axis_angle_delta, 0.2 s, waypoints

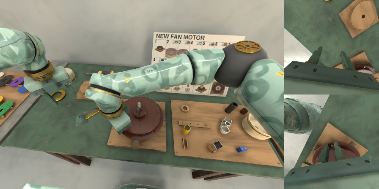R 339 112 82, 1 0 -100, 69 72 1, 19. L 409 333 138, 0 -1 -100, 64 -76 1, 59. Base. Head 6 50. Camera 164 8 492, 64 6 -77, 10 -100 0

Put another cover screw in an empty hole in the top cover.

right position: 0.6 -2.9 3.0; rotation: -0.01 0.03 1.00 5.0; gripper: 2.0
left position: 0.0 0.0 0.1; rotation: 0.64 -0.76 0.16 0.1
base: 0.0 0.0 0.0
head: 0.1 0.0
